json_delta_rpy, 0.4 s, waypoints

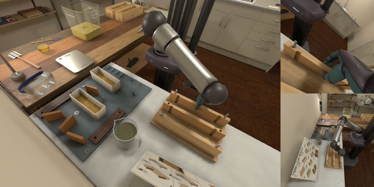R 326 368 77, 0 0 -100, -100 -4 0, 26, tips 15 26 124, 24 67 125, 6 67 125, -10 41 65, -21 39 59. Base. Camera 848 344 625, -55 -35 -76, -59 81 5

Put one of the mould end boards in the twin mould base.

{"arm": {"position": {"x": 12.3, "y": -14.1, "z": 60.6}, "rotation": {"roll": 0.6, "pitch": -0.3, "yaw": -3.0}, "thumb": {"thumb_x": -0.1, "thumb_y": 0.1, "thumb_z": 0.0}, "index": {"index_x": 0.0, "index_y": 0.1, "index_z": 0.0}, "middle": {"middle_x": 0.0, "middle_y": 0.1, "middle_z": 0.0}, "ring": {"ring_x": 0.0, "ring_y": 0.0, "ring_z": 0.6}, "little": {"little_x": -0.1, "little_y": 0.1, "little_z": -0.4}}}
